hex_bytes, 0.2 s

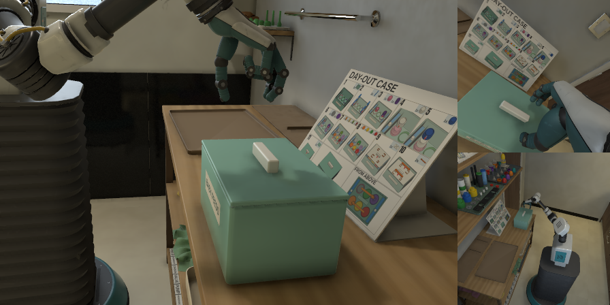R 37 132 660, 3 100 1, 98 -3 19, 60, tips 15 10 124, 24 84 125, 7 84 125, -10 40 66, -22 39 59. Base. Camera 1186, 2 34 94, 100 -4 0

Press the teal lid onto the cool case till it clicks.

done
